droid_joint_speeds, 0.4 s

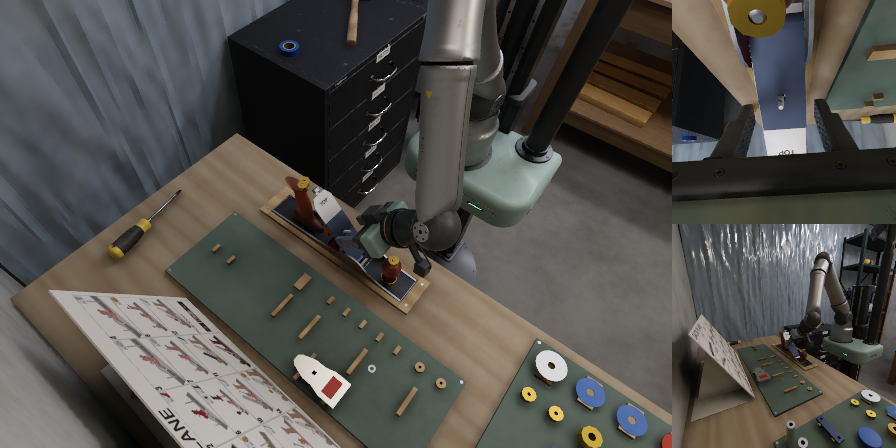R joints 10 28 32 125 -60 70 -26, 427 -32 910, 0 -70 -71, 100 -1 0, 57. Torso joints 481. Base. Camera 846 237 1639, -46 -34 -82, -62 78 3

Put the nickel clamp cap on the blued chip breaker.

[0.19, 0.16, 0.20, -0.61, 0.32, -0.08, -0.52, 0.56, 0.001, 0.000, 0.000, 0.000]
